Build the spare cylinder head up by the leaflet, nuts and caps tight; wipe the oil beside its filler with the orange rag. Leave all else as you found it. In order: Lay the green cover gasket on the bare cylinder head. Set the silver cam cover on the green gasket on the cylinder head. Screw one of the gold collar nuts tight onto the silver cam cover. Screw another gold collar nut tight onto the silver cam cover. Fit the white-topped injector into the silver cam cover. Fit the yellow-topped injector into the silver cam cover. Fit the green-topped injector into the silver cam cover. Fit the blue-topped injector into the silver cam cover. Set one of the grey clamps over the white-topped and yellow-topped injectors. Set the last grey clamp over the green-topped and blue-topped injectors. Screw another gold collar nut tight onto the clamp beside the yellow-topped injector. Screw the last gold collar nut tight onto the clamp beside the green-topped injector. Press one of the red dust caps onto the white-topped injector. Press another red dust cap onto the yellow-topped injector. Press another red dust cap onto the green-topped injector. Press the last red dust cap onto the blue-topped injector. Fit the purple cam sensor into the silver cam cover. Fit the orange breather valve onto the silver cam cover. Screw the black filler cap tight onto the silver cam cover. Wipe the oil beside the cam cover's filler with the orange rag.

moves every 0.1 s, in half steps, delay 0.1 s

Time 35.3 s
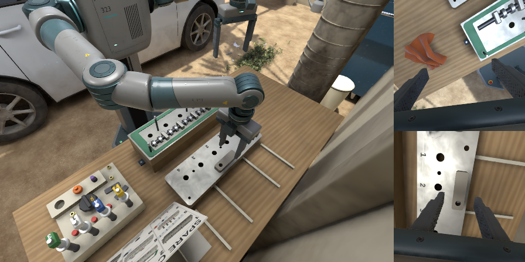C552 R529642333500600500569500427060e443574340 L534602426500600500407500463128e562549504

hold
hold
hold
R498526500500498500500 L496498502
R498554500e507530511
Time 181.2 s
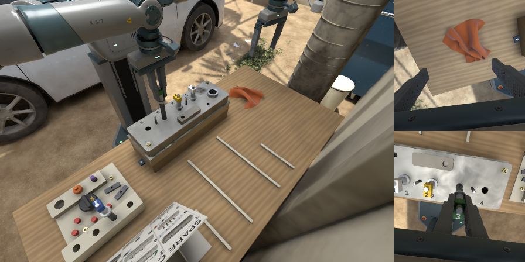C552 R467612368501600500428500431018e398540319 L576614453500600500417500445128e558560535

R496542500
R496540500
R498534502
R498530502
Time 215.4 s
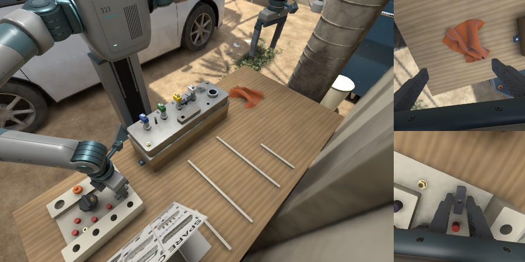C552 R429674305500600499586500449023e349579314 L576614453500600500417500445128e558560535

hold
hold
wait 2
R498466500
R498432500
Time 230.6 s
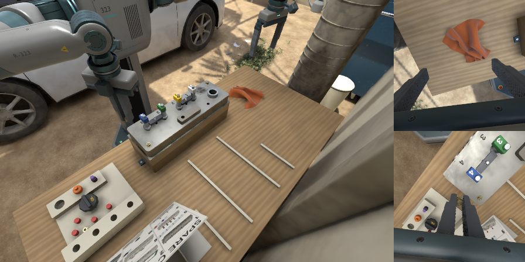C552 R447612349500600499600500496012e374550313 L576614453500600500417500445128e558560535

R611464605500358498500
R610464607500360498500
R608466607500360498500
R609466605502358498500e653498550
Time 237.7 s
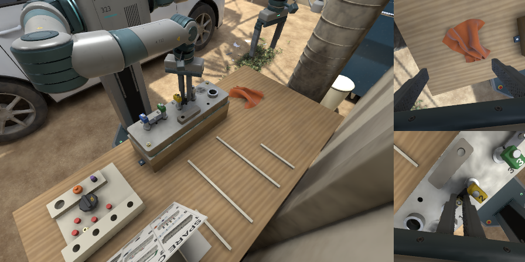C552 R489629387501600500402500522022e427552328 L576614453500600500417500445128e558560535

hold
R496500502500484500500
R496500502500444500500
R496502502500402500500
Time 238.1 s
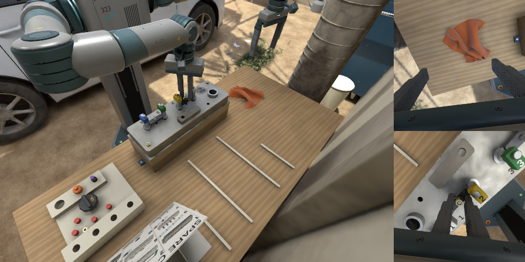C552 R489629387500600500401500513021e427553328 L576614453500600500417500445128e558560535

R496500502500372500500
R496500502500360500500e504512500
R498498502500358500500
R498498502500356500500
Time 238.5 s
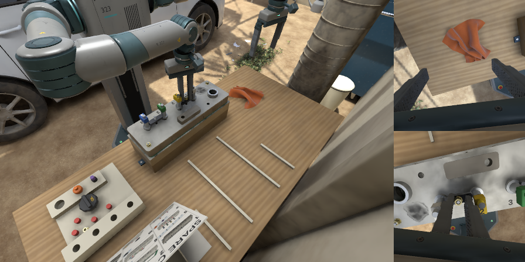C552 R488630387500600500418500443021e427555328 L576614453500600500417500445128e558560535

R498496502500356500500
R498498500500356500500
R496498500500356500500
R498498502500358498500e502510500
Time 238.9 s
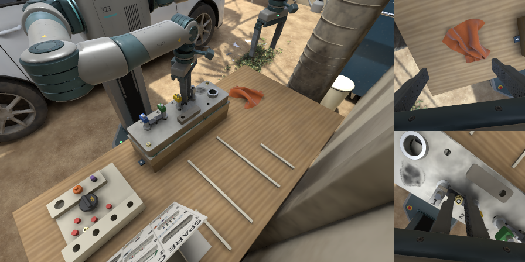C552 R488629387500600500485500401021e427558328 L576614453500600500417500445128e558560535

R498496502500356498500
R498498502500356500500
R498498502500356500500
R498498502500358500500
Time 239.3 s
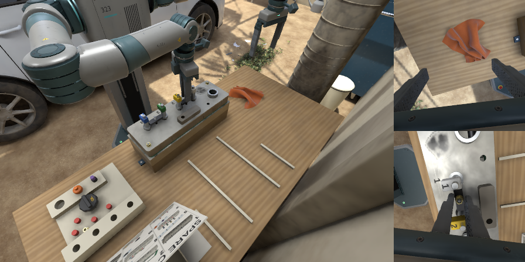C552 R488629387500600500561500420021e428559328 L576614453500600500417500445128e558560535

R498498502500358500500e502508500
R496498500500356498500
R496498500500356500500
R496498500500356500500
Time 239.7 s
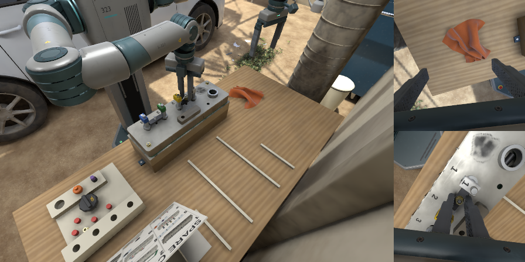C552 R488629387500600500599500488021e428561328 L576614453500600500417500445128e558560535

R498498500500356500500
R498498500500356500500e502508500
R498498500500356498500
R496498502500356498500
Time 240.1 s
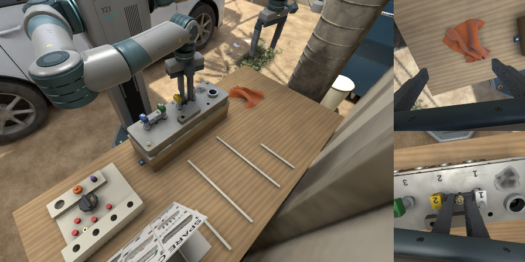C552 R489629387500600500577500564021e428562328 L576614453500600500417500445128e558560535

R496498502500358500500
R496498502500358500500
R498498500500356500500e504506502
R498500500500372500500
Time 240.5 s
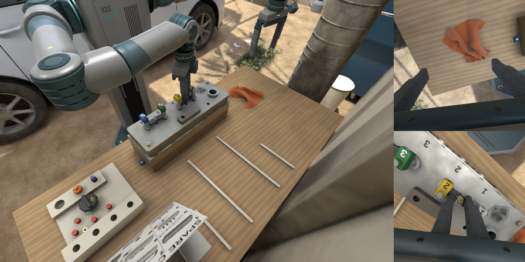C552 R488629387500600500508500600021e428564328 L576614453500600500417500445128e558560535

R498498500500414500500
hold
hold
R498498500500496500479
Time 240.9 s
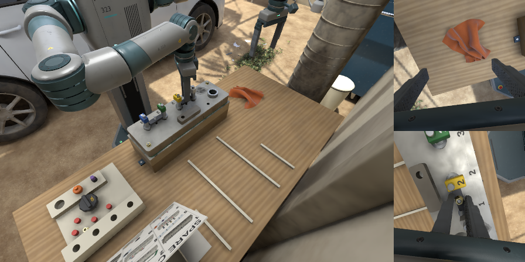C552 R488629387500600500471500596021e428564328 L576614453500600500417500445128e558560535

hold
hold
hold
R498500500500518500500
R496500500500558500500
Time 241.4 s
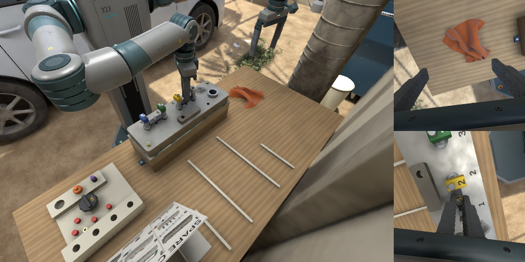C552 R489629387500600500472500596012e428564328 L576614453500600500417500445128e558560535

R496500500500600500500
R496500500500630500500
R498500500500640500500e502490502
R498500500500644500500
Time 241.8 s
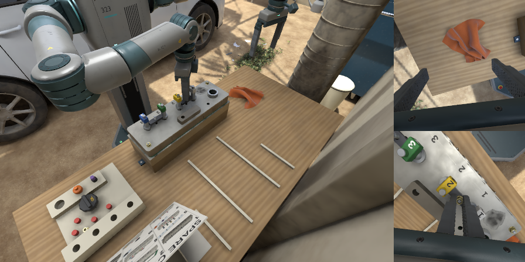C552 R489629387500600500533500594012e428564328 L576614453500600500417500445128e558560535

R498500500498644500500
R496500500498644500500
R496500500498644500500
R496500500500644500500
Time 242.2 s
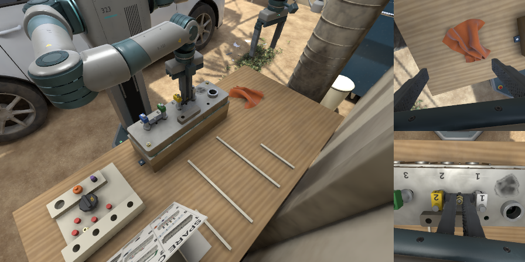C552 R489629387500600500591500542012e428562328 L576614453500600500417500445128e558560535

R496500500500646500500e502490502
R496500500500646500500
R496500500500644500500
R496500500500644500500
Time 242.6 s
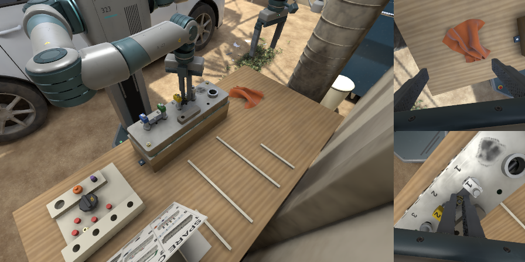C552 R489629387501600500593500462012e427561328 L576614453500600500417500445128e558560535

R496500500500644500500
R496500500500644502500e505488505
R496500500500644502500
R496500500500644502500
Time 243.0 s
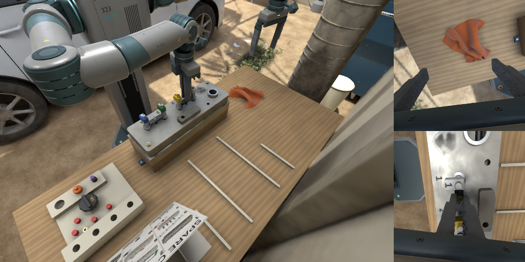C552 R489629387500600500537500407012e428559328 L576614453500600500417500445128e558560535

R496500500500646500500
R496500500500646500500
R496500500500646500500e500484502
R496500500500644500500
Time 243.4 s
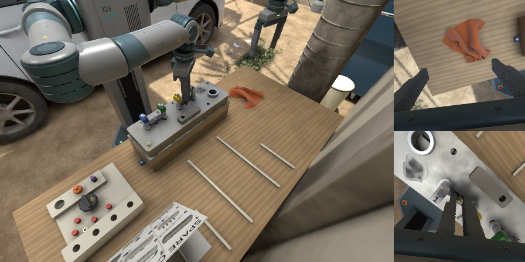C552 R489629387501600500458500409012e427557328 L576614453500600500417500445128e558560535

R496500500500644500500
R496500502500644500500
R496500502500644500500
R496500502500644500500
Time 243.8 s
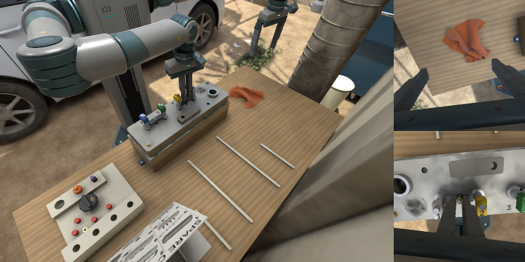C552 R489629387500600500405500468012e427555329 L576614453500600500417500445128e558560535

R496500502500628500500e504488504
R496500502500586500500
R496500502500544500500
hold
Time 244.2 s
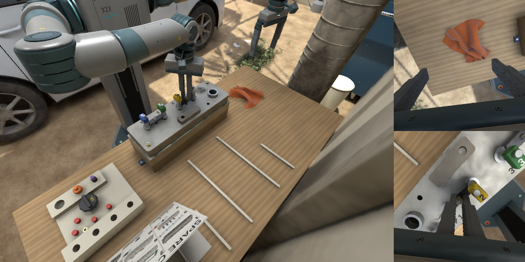C552 R489629387500600500403500524012e427553329 L576614453500600500417500445128e558560535

hold
hold
R496500502500500500510
R496500502500500500509
